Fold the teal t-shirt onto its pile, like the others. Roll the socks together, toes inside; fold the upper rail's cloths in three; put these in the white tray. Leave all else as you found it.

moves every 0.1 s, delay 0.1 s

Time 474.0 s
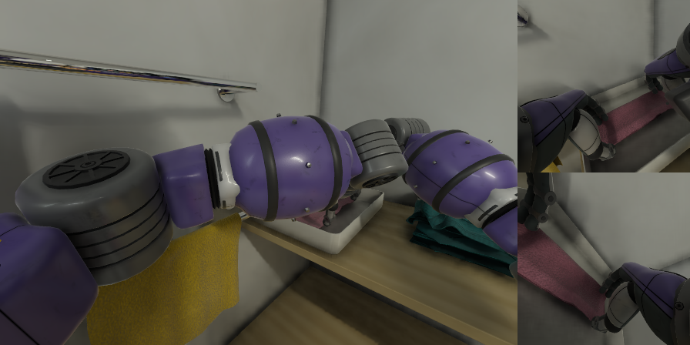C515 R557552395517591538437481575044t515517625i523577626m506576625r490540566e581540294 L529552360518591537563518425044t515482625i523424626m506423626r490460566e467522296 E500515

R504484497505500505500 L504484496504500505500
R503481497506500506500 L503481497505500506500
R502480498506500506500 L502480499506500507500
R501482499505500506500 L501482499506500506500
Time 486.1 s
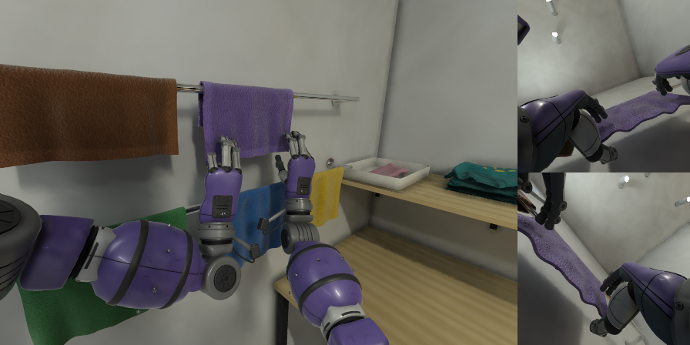C515 R515522393476453585531413461055t515512625i523582625m506582625r490540566e537576293 L480523366476453585469587539055t515488625i523418626m506418625r490460566e429533297 E500515

R500489500e502496502 L500490500e494500498
R501491500e503498501 L500491500e495501498
R500492500e503498502 L500492500e495501499
R500495501e503499501 L500495500e496502499
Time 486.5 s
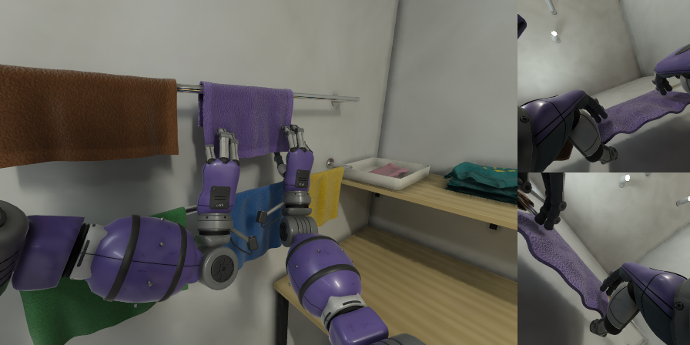C515 R515518393476453585532413461055t515511625i523582625m506582625r490540566e538574294 L480519367476453585469587539055t515488625i523418626m506418625r490460566e426533296 E500515

R500497500e502499501 L500497500e498502499
hold
hold
hold
